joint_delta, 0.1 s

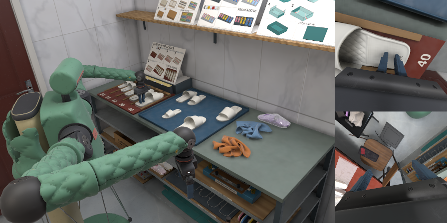R joints 22 114 -16 125 113 -83 26, 491 -553 275, 0 0 -100, 0 100 0, 110. L joints 80 101 -89 117 -91 83 -44, 483 669 39, -4 -3 -100, -87 -49 5, 18. Torso joints 590. Base. Camera 296 -1325 1043, 17 86 -49, 97 -23 -8

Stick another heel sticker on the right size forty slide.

R502501499500500500500500 L506505523504514526499500 B500500500
